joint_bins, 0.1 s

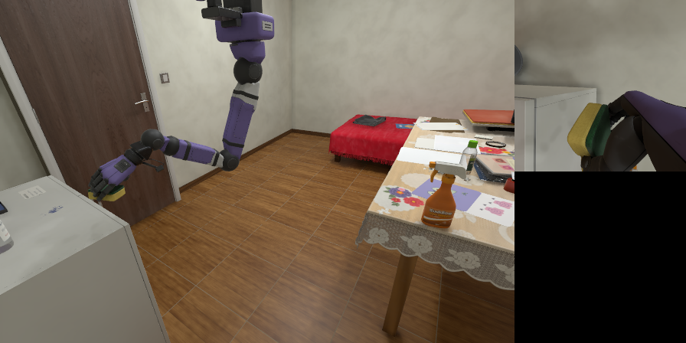R joints 37 15 112 -20 -65 -44, 505 -327 172, 25 -69 -68, 96 26 8, 49, tips 16 13 123, 21 78 123, 4 76 123, -13 72 120, -28 72 107. Torso joints 209. Base. Camera 965 450 562, -82 -37 -43, -39 92 -6

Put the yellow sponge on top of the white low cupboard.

128 128 128 128 128 128 91 128 128 128 128 128 128 128 128 128 128 128 128 128 128 128 128 138 126 121
